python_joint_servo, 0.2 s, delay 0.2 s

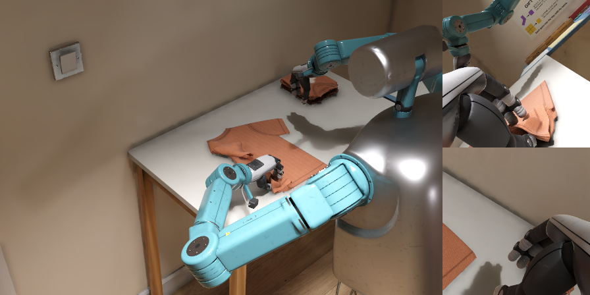R joints 108 44 -92 108 56 -86 86, 598 -211 114, 0 1 -100, 94 -34 0, 36, tips 15 21 124, 21 72 126, 4 73 125. L joints 52 55 -57 116 115 -38 -62, 429 72 30, 5 -54 -84, -7 84 -55, 24, tips 15 -26 124, 21 -65 125, 4 -65 125. Torso joints 179. Base. Camera -419 1008 1097, 60 -52 -60, -66 -75 0
right.servo_j([1.882, 0.761, -1.602, 1.881, 0.971, -1.503, 1.497])
right.gripper.move(0.036)
right.move_thumb(0.015, 0.021, 0.124)
right.move_index(0.021, 0.072, 0.126)
right.move_middle(0.004, 0.073, 0.125)
left.servo_j([0.902, 0.952, -0.999, 2.022, 2.009, -0.661, -1.078])
left.gripper.move(0.024)
left.move_thumb(0.015, -0.026, 0.124)
left.move_index(0.021, -0.065, 0.125)
left.move_middle(0.004, -0.065, 0.125)
torso.move(0.179)
base.move(0.000, 0.000, 0.000)

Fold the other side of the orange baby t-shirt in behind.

right.move_middle(0.004, 0.073, 0.126)
left.servo_j([0.895, 0.960, -0.988, 2.018, 2.025, -0.670, -1.095])
left.gripper.move(0.011)
left.move_thumb(0.015, -0.032, 0.124)
left.move_index(0.021, -0.057, 0.125)
left.move_middle(0.004, -0.057, 0.125)
